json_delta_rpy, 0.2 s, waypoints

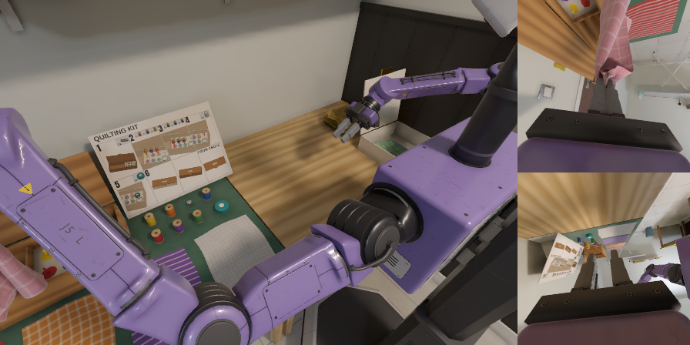R 415 -81 214, -1 83 -56, -100 -1 0, 26. L 363 797 420, 41 61 -67, -83 56 0, 3. Base. Camera -65 541 717, 64 -38 -67, -53 -85 -2

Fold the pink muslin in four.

{"right": {"position": {"x": -0.1, "y": 1.3, "z": 0.6}, "rotation": {"roll": 1.8, "pitch": -0.1, "yaw": 0.0}}, "left": {"position": {"x": 3.2, "y": -90.4, "z": 15.2}, "rotation": {"roll": -0.8, "pitch": 0.6, "yaw": -3.5}}, "base": {"forward": 0.1, "left": 0.0, "turn_left": 0.0}}
